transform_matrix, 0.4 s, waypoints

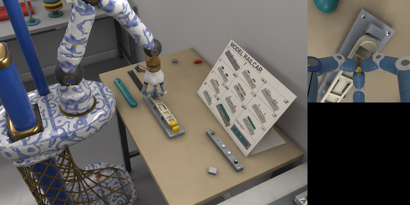R 396 -66 63, 0 0 -100, 100 0 0, 7, tips 0 -11 131, 10 6 132, -10 6 131. Base. Camera -10 -1011 950, 29 68 -67, 91 -42 -3
matrix: -0.004 1.000 0.003 0.396 1.000 0.004 -0.001 -0.066 -0.001 0.003 -1.000 0.063; gripper: 0.007; thumb: 0.000 -0.011 0.131; index: 0.010 0.006 0.132; middle: -0.010 0.006 0.131
base: 0.000 0.000 0.000

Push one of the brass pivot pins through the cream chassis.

matrix: -0.004 1.000 0.004 0.396 1.000 0.004 -0.001 -0.065 -0.001 0.004 -1.000 0.058; gripper: 0.000; thumb: 0.000 -0.003 0.126; index: -0.002 -0.001 0.123; middle: 0.002 -0.001 0.122
